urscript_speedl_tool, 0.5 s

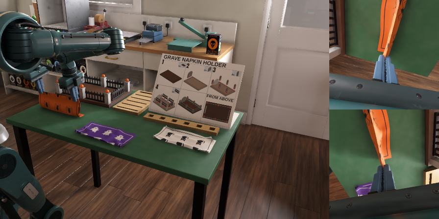R -401 535 1252, 6 99 12, 43 -13 89, 2. L -594 536 1345, 6 99 13, -42 14 -90, 2. Base. Camera 634, 1 42 91, 100 -2 0

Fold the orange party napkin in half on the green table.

speedl(in_tool([0.000, -0.054, 0.035, -0.17, 0.01, -0.01]), a=5) # right
rq_move(255) # right
speedl(in_tool([0.000, 0.054, 0.036, 0.18, 0.00, 0.00]), a=5) # left
rq_move(255) # left
set_base([0.000, 0.000, 0.000])
